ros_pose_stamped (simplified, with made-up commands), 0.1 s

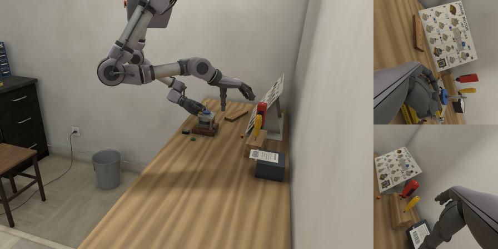R 323 -291 287, 35 -8 -93, 93 13 34, 96, tips 15 -12 123, 26 105 124, 5 106 125, -16 106 122, -40 102 103. L 296 96 109, 17 -98 6, -88 -13 46, 0, tips 14 -37 108, 21 -53 110, 5 -44 67, -12 -41 59, -28 -39 53. Base. Camera -97 -1276 658, 20 89 -41, 98 -20 3
right_pose: {position: {x: 0.3225, y: -0.2912, z: 0.2869}, orientation: {x: 0.653, y: 0.735, z: 0.089, w: 0.158}}
right_gripper: {position: 0.0960}
right_thumb: {thumb_x: 0.0150, thumb_y: -0.0121, thumb_z: 0.1231}
right_index: {index_x: 0.0259, index_y: 0.1054, index_z: 0.1244}
right_middle: {middle_x: 0.0050, middle_y: 0.1063, middle_z: 0.1253}
right_ring: {ring_x: -0.0161, ring_y: 0.1062, ring_z: 0.1217}
right_little: {little_x: -0.0397, little_y: 0.1020, little_z: 0.1032}
left_pose: {position: {x: 0.2965, y: 0.0956, z: 0.1086}, orientation: {x: 0.615, y: -0.302, z: 0.430, w: 0.588}}
left_gripper: {position: 0.0000}
left_thumb: {thumb_x: 0.0145, thumb_y: -0.0367, thumb_z: 0.1082}
left_index: {index_x: 0.0214, index_y: -0.0527, index_z: 0.1097}
left_middle: {middle_x: 0.0050, middle_y: -0.0437, middle_z: 0.0668}
left_ring: {ring_x: -0.0116, ring_y: -0.0414, ring_z: 0.0591}
left_little: {little_x: -0.0275, little_y: -0.0393, little_z: 0.0534}
base: {forward: 0.0000, left: 0.0000, turn_left: 0.000}

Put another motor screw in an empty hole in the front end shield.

left_pose: {position: {x: 0.2964, y: 0.0956, z: 0.1087}, orientation: {x: 0.616, y: -0.297, z: 0.427, w: 0.591}}
left_gripper: {position: 0.0077}
left_thumb: {thumb_x: 0.0155, thumb_y: -0.0295, thumb_z: 0.1082}
left_index: {index_x: 0.0223, index_y: -0.0613, index_z: 0.1098}
left_middle: {middle_x: 0.0050, middle_y: -0.0437, middle_z: 0.0714}
left_ring: {ring_x: -0.0116, ring_y: -0.0404, ring_z: 0.0636}
left_little: {little_x: -0.0275, little_y: -0.0383, little_z: 0.0570}
